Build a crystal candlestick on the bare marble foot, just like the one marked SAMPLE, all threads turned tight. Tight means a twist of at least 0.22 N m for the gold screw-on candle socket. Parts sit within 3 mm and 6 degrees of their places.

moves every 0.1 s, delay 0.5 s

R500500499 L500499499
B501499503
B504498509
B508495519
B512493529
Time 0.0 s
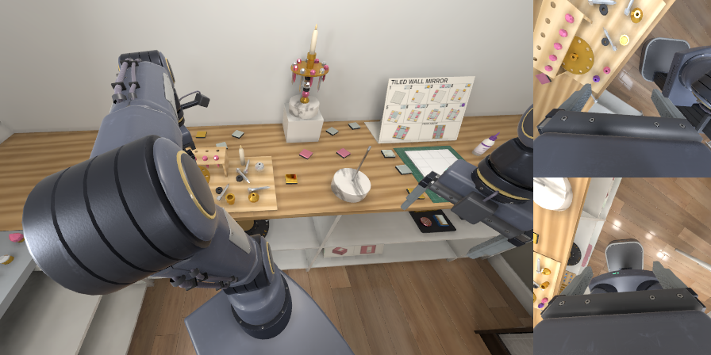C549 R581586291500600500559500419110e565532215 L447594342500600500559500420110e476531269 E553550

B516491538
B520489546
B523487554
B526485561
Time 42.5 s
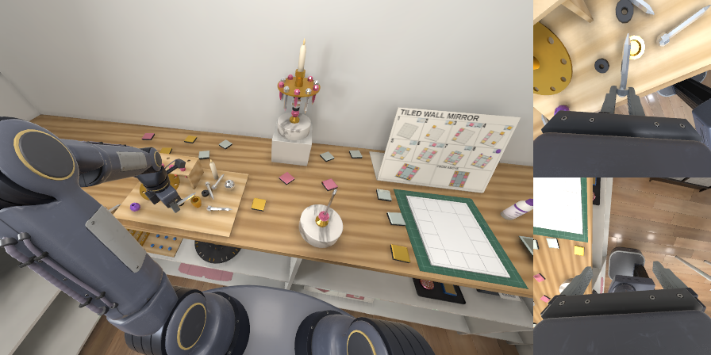C549 R624580249500600500507500400110e573547197 L422648342500600500566500425020e429536284 E508549

L511517495500512499500
L504511498
hold
L500500500
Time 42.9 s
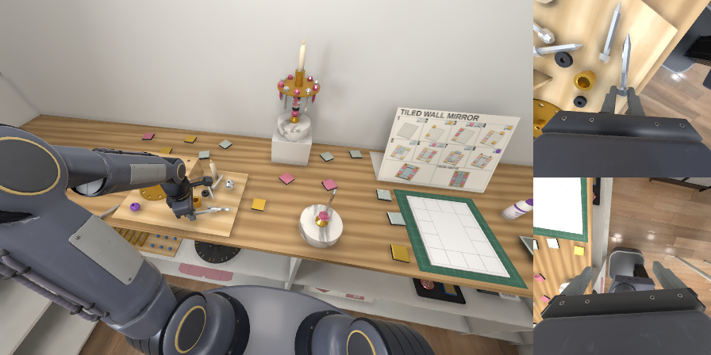C549 R624580249500600500507500400110e572547197 L439650335500600500513500401020e430536282 E508549

hold
L499501500
L498504500500500501500
L498507499500500502500
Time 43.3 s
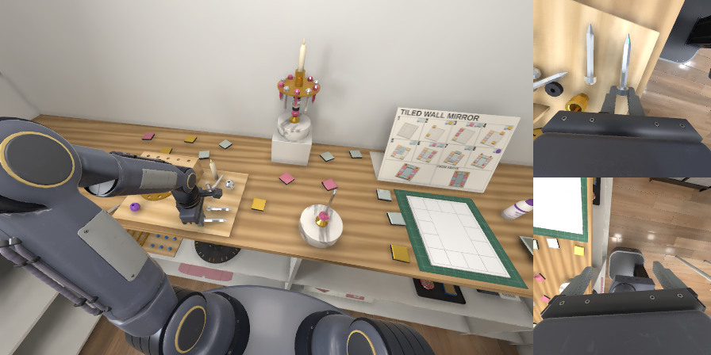C549 R624580249500600500507500400110e572547197 L442655334501600500503500400020e431536285 E508549

L499509499500500502500
L499508500
L499505500500500501500
hold
hold
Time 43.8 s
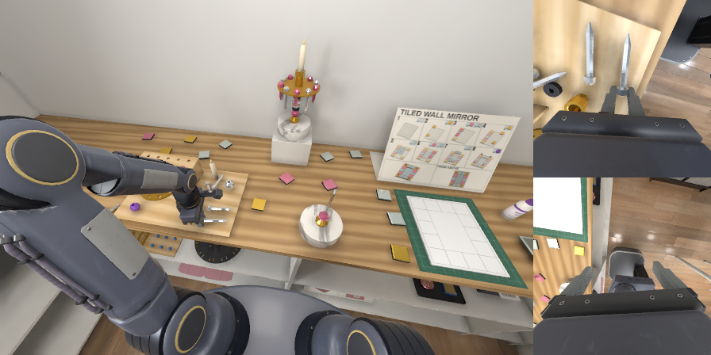C549 R624580249500600500507500400110e572547197 L442658334499600500503500400020e432537287 E508549

hold
hold
L500499499500500500510
hold
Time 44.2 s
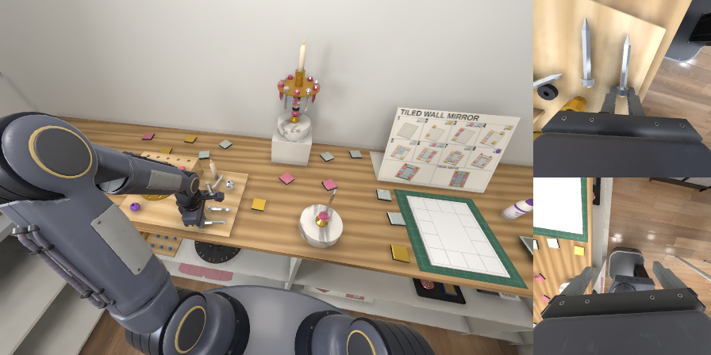C549 R624580249500600500507500400110e572547197 L442659334498600500503500400020e433537290 E508549

hold
hold
hold
hold
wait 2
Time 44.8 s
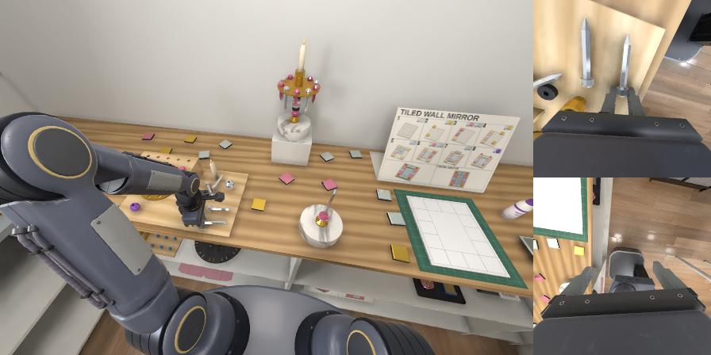C549 R624580249500600500507500400110e572547197 L442659334498600500503500400020e433537289 E508549

L499491500500500500513
L498482501500499499500
L494478505500496495500
L488479511501491489500
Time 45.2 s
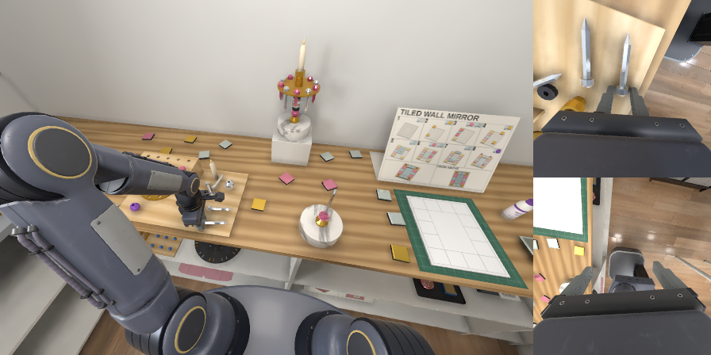C549 R624580249500600500507500400110e572547197 L442659334498600500503500400030e433537289 E508549

L478483519502485481500
L470488526504481475500
L465490531508479473500
L464489534510477472500
